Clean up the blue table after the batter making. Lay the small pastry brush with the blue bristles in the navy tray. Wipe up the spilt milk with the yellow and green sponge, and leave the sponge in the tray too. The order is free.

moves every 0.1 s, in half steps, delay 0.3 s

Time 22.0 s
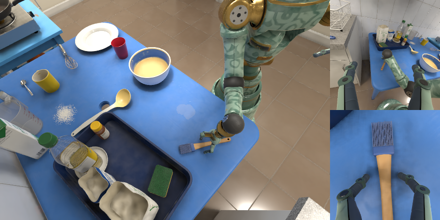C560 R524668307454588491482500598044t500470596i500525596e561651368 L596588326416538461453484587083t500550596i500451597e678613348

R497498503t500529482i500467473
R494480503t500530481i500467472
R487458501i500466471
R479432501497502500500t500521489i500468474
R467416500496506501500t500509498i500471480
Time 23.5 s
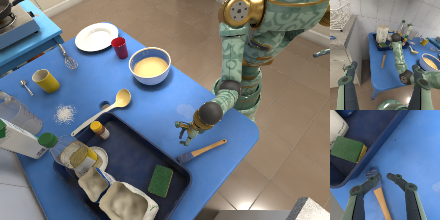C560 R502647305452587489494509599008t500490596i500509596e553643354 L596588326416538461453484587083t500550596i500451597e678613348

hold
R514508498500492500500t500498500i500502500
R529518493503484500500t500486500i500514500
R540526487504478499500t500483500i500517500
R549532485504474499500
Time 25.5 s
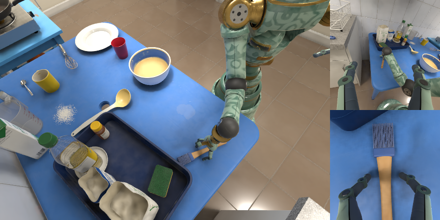C560 R520668299457588482461500592044t500472597i500527596e562649363 L596588326416538461453484587083t500550596i500451597e678613348

Rt500506500i500493500
Ri500494500
Rt500502500i500495500
Rt500507497i500487496
Rt500520489i500469483
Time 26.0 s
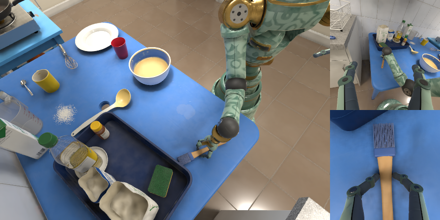C560 R520668299457588482461500592020t500486597i500517597e562649363 L596588326416538461453484587083t500550596i500451597e678613348

Rt500529478i500460465
Rt500530476i500460462
Ri500460462
R499500501
Rt500528478i500460463
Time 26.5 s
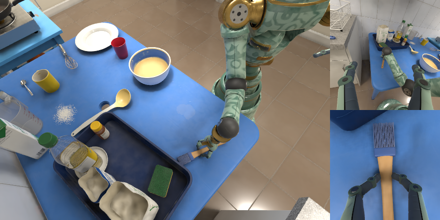C560 R520668299457588482461500592014t500489595i500514596e562649363 L596588326416538461453484587083t500550596i500451597e678613348

hold
R500488503
R501466507
R502436511499502501500t500524485i500463472e496492487
R502412514t500518491i500470483
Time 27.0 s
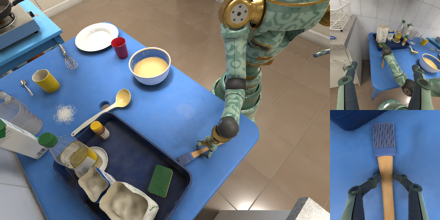C560 R520668299457588482461500592014t500490595i500515596e562649363 L596588326416538461453484587083t500550596i500451597e678613348

R490414515497504500500t500514494i500475488
R468434513496510498500t500516492i500473485
R439458508493518498500t500520489i500469481
R415480503489522500500t500523486i500466477
R401494502486526499500t500526483i500464472
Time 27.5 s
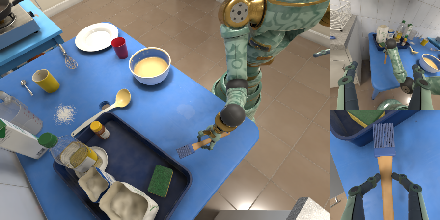C560 R519650302456588482464502593015t500489596i500515596e561646359 L596588326416538461453484587083t500550596i500451597e678613348

R395498502486528499500t500520489i500470482
R395500499486526499500t500515493i500476488e438480484
R395500499486526499500e435478486
R397500501486528499500
R397500501486528499500
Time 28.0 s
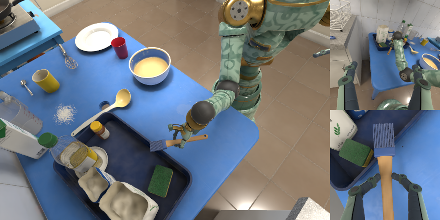C560 R494646302453586482486513598015t500489596i500514596e550641353 L596588326416538461453484587083t500550596i500451597e678613348

R397498501486526499500
R397498501486526499500
R405504501487524501500
R419514501490522501500t500518491i500474486
R443532501492516500500t500516492i500475487
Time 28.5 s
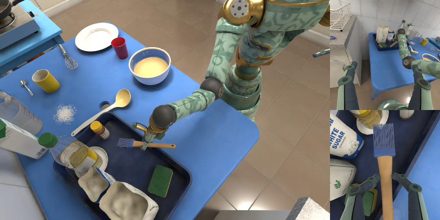C560 R464646302449585484512526596015t500488596i500514596e532633349 L596588326416538461453484587083t500550596i500451597e678613348

R472554502i500476488
R491562503499502501500
R500558503500502500500
R503546503
R503528503
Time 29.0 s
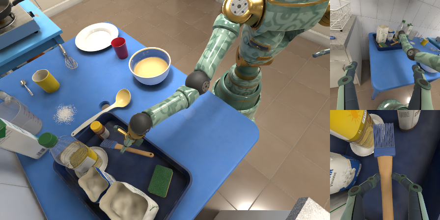C560 R448656301447583485525533591015t500488596i500514596e518624350 L596588326416538461453484587083t500550596i500451597e678613348

R503514503
hold
hold
hold
hold
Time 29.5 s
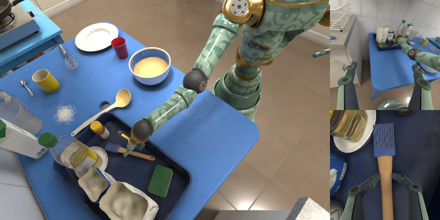C560 R448666301447584485526532591015t500488596i500514596e516624351 L596588326416538461453484587083t500550596i500451597e678613348

hold
R504496504
R506494503
hold
R503496503
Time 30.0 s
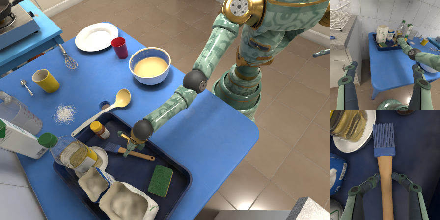C560 R448666301447584485526532591015t500488596i500514596e516624351 L596588326416538461453484587083t500550596i500451597e678613348

hold
Rt500513494i500480491
Rt500505498i500492497
R503496503t500499500i500501500
R503494503t500497500i500503500
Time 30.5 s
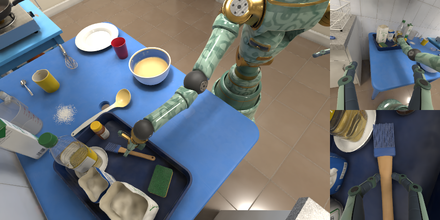C560 R448665301447584485526532591015t500488596i500514596e517625351 L596588326416538461453484587083t500550596i500451597e678613348

R501492504t500495500i500504500
R501478504t500489500i500510500
R503458503i500507500
R508436506
R512420513
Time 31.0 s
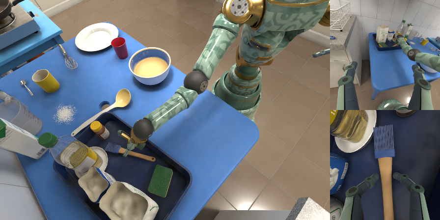C560 R448664302447584486526532591024t500484596i500518597e517625351 L596588326416538461453484587083t500550596i500451597e678613348

R523418528
R538428541
R546442550
R545454551e528532510
R534468539
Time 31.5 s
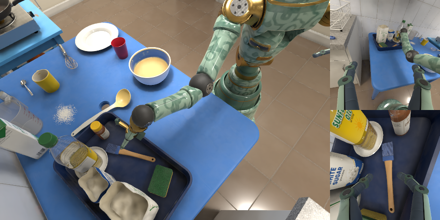C560 R452646306447584485526532591038t500475596i500524597e522626349 L596588326416538461453484587083t500550596i500451597e678613348

R522480523
R510490510
hold
R500498503
hold
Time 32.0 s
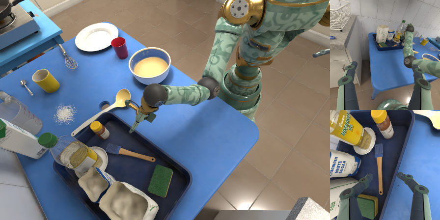C560 R461636315447584485526532591038t500475596i500524597e529633351 L596588326416538461453484587083t500550596i500451597e678613348

hold
hold
hold
R499498501
hold
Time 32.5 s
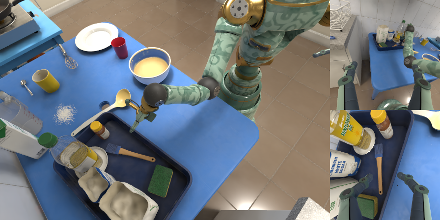C560 R461636315447584485526532591038t500475596i500524597e529634351 L596588326416538461453484587083t500550596i500451597e678613348

hold
hold
hold
hold
hold
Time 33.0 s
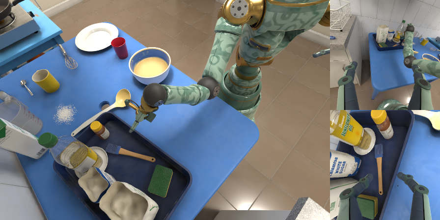C560 R461636315447584485526532591038t500475596i500524597e529633351 L596588326416538461453484587083t500550596i500451597e678613348

hold
hold
hold
hold
hold
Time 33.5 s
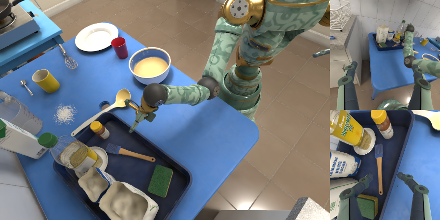C560 R461636315447584485526532591038t500475596i500524597e529633351 L596588326416538461453484587083t500550596i500451597e678613348

hold
hold
hold
hold
hold
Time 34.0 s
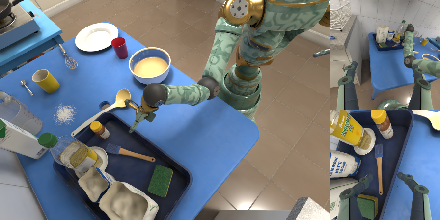C560 R461636315447584485526532591038t500475596i500524597e529633351 L596588326416538461453484587083t500550596i500451597e678613348

hold
hold
hold
hold
hold
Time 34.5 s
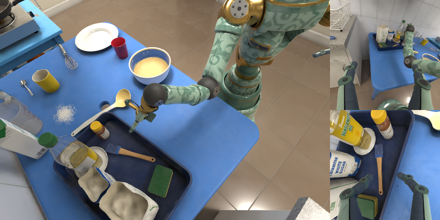C560 R461636315447584485526532591038t500475596i500524597e529633351 L596588326416538461453484587083t500550596i500451597e678613348

done
